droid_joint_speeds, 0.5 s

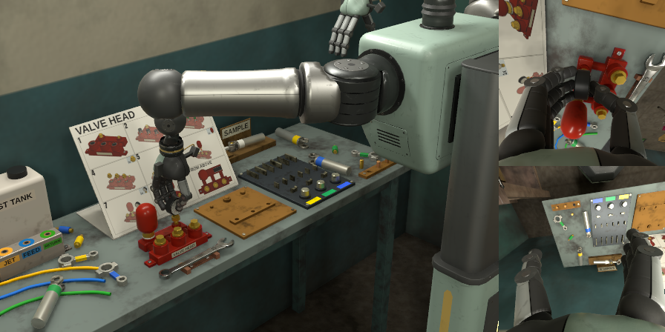R joints 151 36 -132 110 -75 43 62, 476 -241 396, 0 0 -100, 0 100 0, 126, tips 0 -75 145, 23 74 147, 0 74 147, -23 74 147. L joints 94 55 -110 95 -71 -2 139, 542 356 85, 6 1 -100, -98 -16 -6, 16, tips 0 18 144, 23 -16 146, 0 -16 146, -23 -16 147. Torso joints 784. Base. Camera -693 1106 873, 70 -57 -43, -64 -77 -3

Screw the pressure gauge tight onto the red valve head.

[0.00, -0.01, 0.00, -0.01, 0.00, 0.00, 0.00, 0.00, 0.000, 0.000, 0.000, 0.000, 0.000, 0.000, 0.000, 0.000, 0.000, 0.000, 0.000, 0.000, -0.05, -0.01, -0.01, -0.03, 0.04, -0.02, -0.02, 0.99, 0.000, 0.000, 0.000, 0.000, 0.000, 0.000, 0.000, 0.000, 0.000, 0.000, 0.000, 0.000, 0.000, 0.000, 0.000, 0.000]
